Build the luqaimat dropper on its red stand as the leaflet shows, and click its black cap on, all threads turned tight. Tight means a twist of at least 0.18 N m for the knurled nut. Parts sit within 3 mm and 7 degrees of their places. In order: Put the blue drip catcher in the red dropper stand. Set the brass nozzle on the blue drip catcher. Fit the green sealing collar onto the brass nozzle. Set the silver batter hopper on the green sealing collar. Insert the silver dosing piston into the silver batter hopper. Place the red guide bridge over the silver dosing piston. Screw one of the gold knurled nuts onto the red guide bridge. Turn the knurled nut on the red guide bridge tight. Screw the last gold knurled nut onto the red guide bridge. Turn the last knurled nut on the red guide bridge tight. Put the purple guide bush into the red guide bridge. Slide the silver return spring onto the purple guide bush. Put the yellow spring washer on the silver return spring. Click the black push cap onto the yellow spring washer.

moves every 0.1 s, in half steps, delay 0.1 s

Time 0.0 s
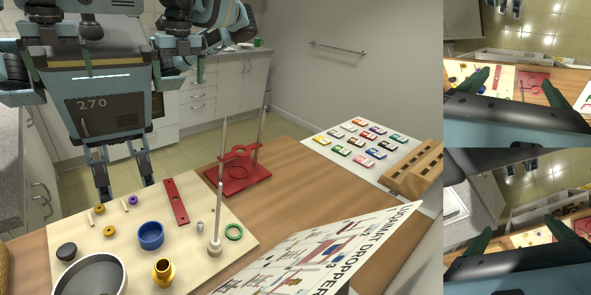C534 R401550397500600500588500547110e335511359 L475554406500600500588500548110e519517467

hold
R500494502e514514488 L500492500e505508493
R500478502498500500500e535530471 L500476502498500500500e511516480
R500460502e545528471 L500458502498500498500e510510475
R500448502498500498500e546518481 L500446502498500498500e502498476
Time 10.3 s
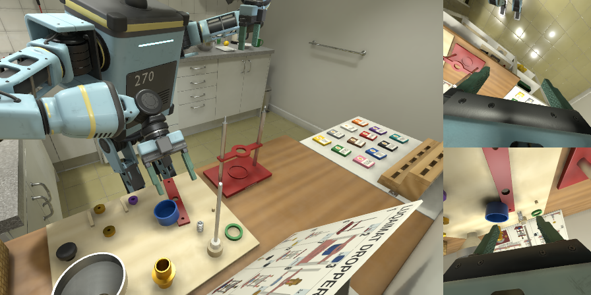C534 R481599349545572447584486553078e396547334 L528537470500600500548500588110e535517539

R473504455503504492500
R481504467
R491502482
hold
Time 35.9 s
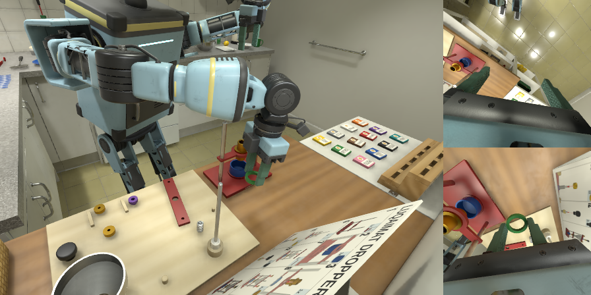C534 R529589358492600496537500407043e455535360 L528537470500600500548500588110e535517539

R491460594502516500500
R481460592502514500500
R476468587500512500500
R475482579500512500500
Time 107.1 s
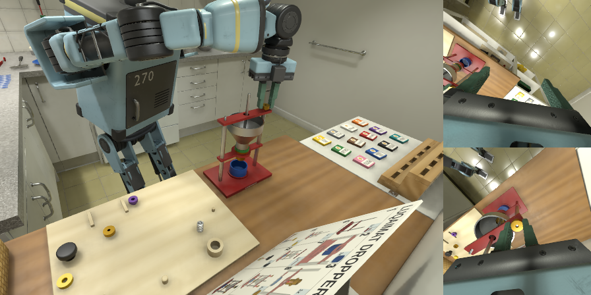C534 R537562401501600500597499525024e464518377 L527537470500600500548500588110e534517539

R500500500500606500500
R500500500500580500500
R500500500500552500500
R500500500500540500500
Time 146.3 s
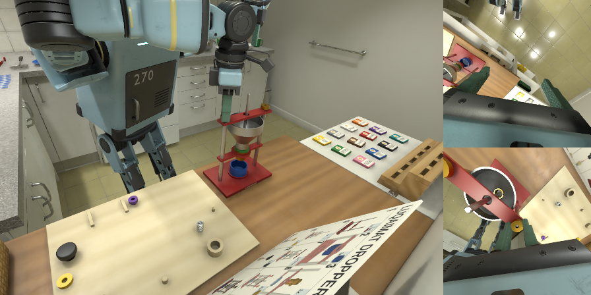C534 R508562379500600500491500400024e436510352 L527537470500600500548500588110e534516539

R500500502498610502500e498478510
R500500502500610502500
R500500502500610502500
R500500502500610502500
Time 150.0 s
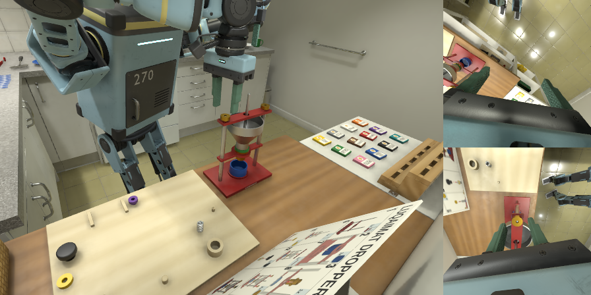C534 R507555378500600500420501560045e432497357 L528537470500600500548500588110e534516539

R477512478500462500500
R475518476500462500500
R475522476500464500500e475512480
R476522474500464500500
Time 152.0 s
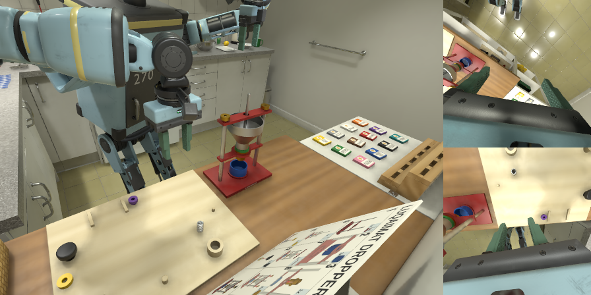C534 R480576356501600500429500429045e404516338 L528537470500600500548500588110e534516539

R466522495500464500500
R466522495500464500500
R466520495500462500500
R466520497500462500500
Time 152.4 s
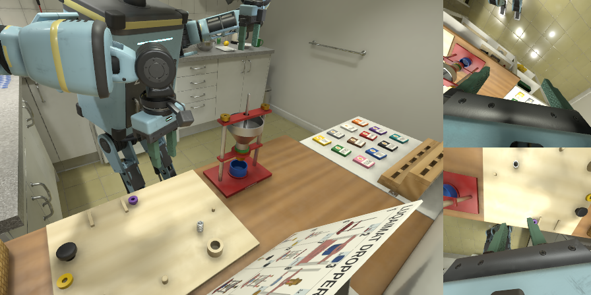C534 R473581354501600500452500412042e397520337 L528537470500600500548500588110e534516539

R464522496500464500500e466510499
R462526498500464500500e464516498
R464524498500462500500e464520498
R464526498500462500500
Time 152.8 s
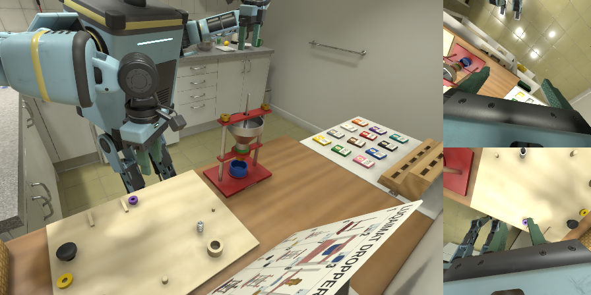C534 R465586353501600500478500402042e389524336 L528537470500600500548500588110e534516539

R468524499500464500500
R470530499500464502500
R474528498500462500500
R478528501500462500500
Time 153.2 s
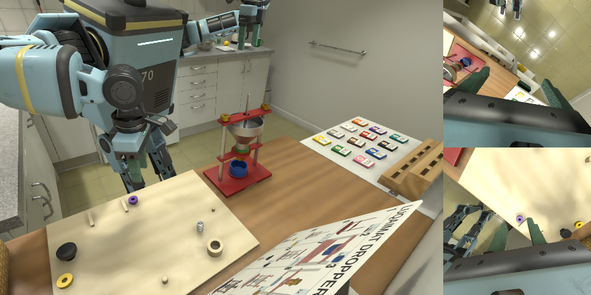C534 R458592352500600500507500400042e382528336 L527537470500600500548500588110e534517539

R480528501500464500500
R482528499500464500500
R486530500500462500500
R488528498500464500500
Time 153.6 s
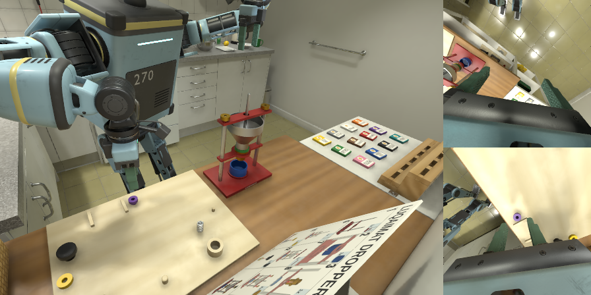C534 R453598352500600500535500406042e378532336 L527537470500600500548500588110e534517539

R492528499500468500500
R494528499500474500500
R496526501500482500500
R498516500
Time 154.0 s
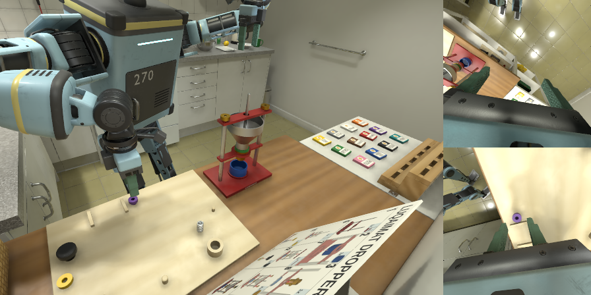C534 R451604352500600500557500418042e376534336 L527537470500600500548500588110e534517539

hold
R500500500
hold
R500502500
R500516500
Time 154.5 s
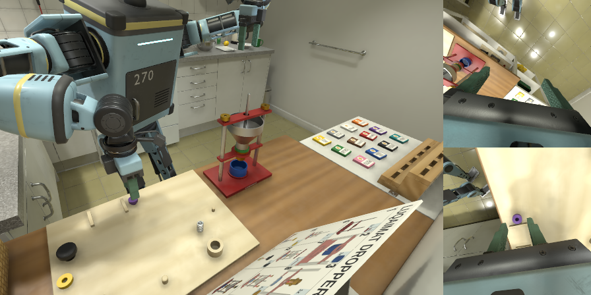C534 R451607352500600500559500419042e376535336 L527537470500600500548500588110e534517539

R498530500
R498534500
R498530500
R500518500
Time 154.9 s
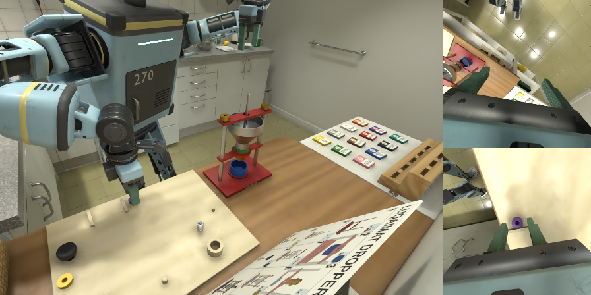C534 R451613352500600500559500419042e377536336 L528537470500600500548500588110e534517539

R500508500
hold
hold
R500500500500500500476
hold
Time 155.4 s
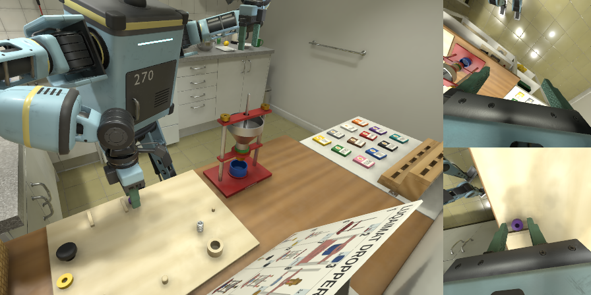C534 R451614352500600500559500419042e378536336 L527537470500600500548500588110e534517539

hold
hold
hold
hold
R500500500500500500493
R500500500500500500504
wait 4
R502474500
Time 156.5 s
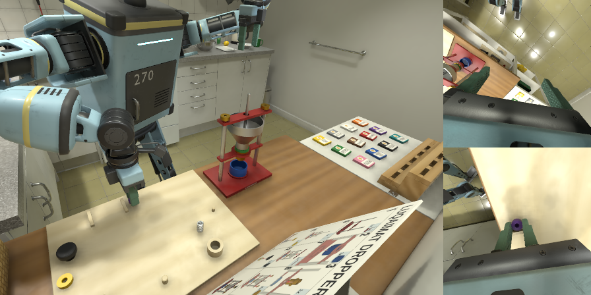C534 R451614352500600500559500419023e378536336 L528537470500600500548500588110e534517539

R506444503
R515422508
R530414515
R549416522
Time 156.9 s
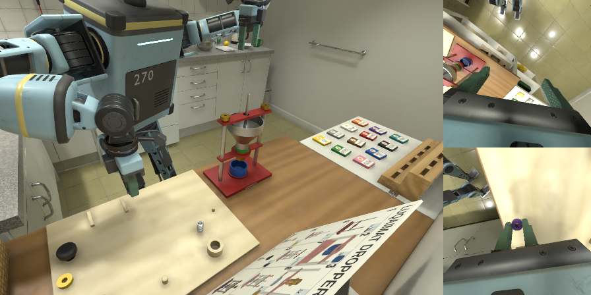C534 R451606352501600500559500419023e377535336 L527537470500600500548500588110e534517539

R562426528e569452497
R570432533
R571434536
R571436537
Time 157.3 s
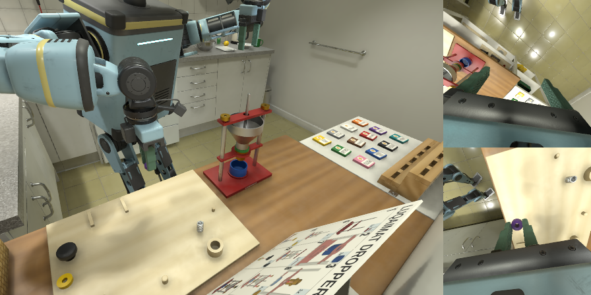C534 R465587359500600500559500419023e391525336 L528537470500600500548500588110e534516539

R573434536
R574434534
R573436536e575456526
R573436536e572454532
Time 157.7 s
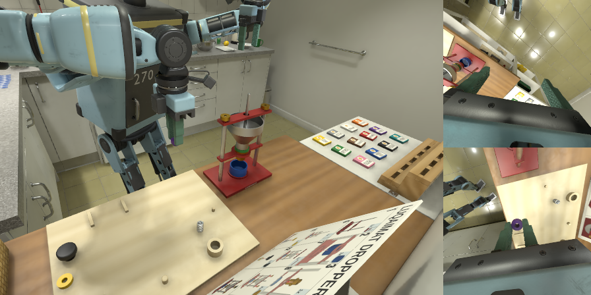C534 R480572367500600500559500419023e408516339 L527537470500600500548500588110e534516539

R573434536
R573434536
R573434536
R571436536
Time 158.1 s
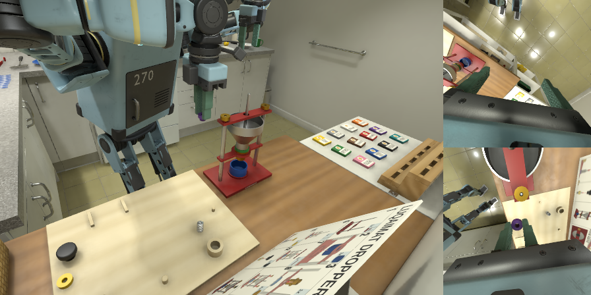C534 R496557376500600500559500419023e424507347 L528537470500600500548500588110e534517539

R573438536
R572444534
R566456531
R551480524
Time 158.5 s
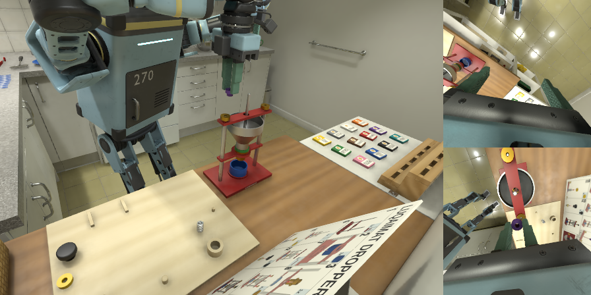C534 R512544384500600500559500420023e439502359 L528537470500600500548500588110e534517539

R536502518
R517508509
hold
hold
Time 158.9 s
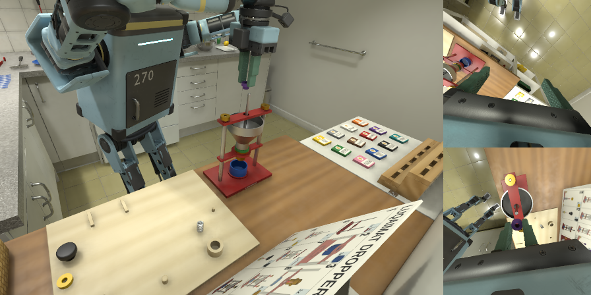C534 R520542389500600500559500420023e447502365 L528537470500600500548500588110e534517539

hold
R502500500
R506502503
R508506503
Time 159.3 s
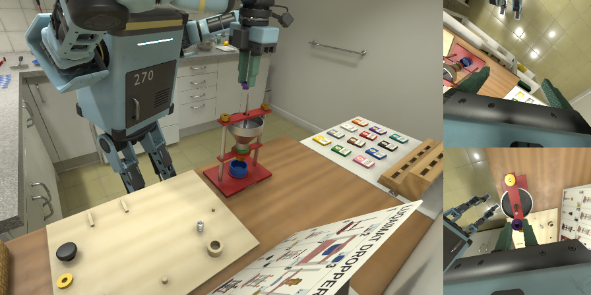C534 R520542388501600500559500420023e447502365 L527537470500600500548500588110e534517539

R508506503
R507506505
R507506505
R507508505
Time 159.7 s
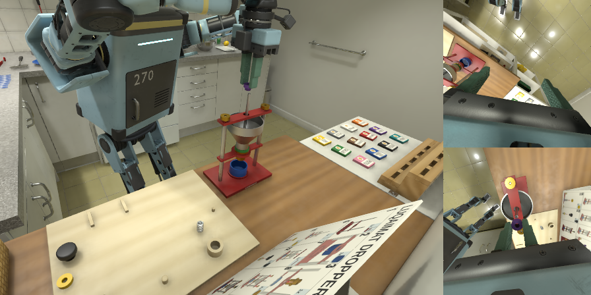C534 R521543389501600500559500420023e448502366 L528537470500600500548500588110e534517539

R508508503
R506508503
R502510500
R500512500
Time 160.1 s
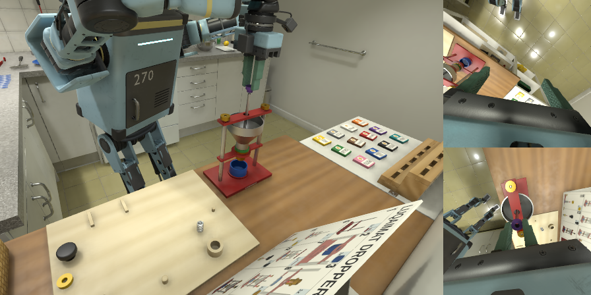C534 R523545390501600500559500420023e449503367 L528537470500600500548500588110e534517539

R500512500e498498500
R500510500
R500510500
R500514500
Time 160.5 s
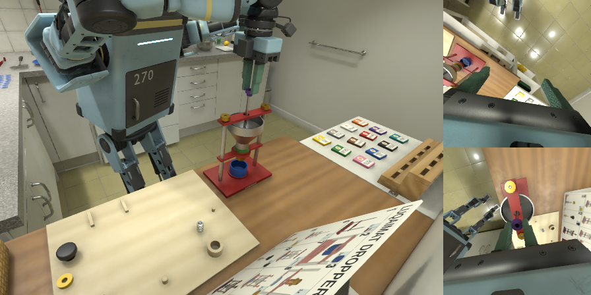C534 R523547390501600500559500420023e449503367 L527537470500600500548500588110e534516539

R500510500
R500510500
R498512500
R498512500
